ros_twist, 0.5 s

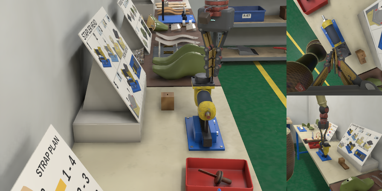R 467 110 989, 1 1 -100, 91 -42 0, 3. Base. Camera 583 1171 1355, 8 -92 -39, -100 -7 -3

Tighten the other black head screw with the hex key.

twist: {linear: {x: -0.004, y: 0.003, z: 0.009}, angular: {x: 0.01, y: 0.01, z: -0.89}}
gripper: {position: 0.000}
cmd_vel: {linear: {x: 0.000, y: 0.000}, angular: {z: 0.000}}
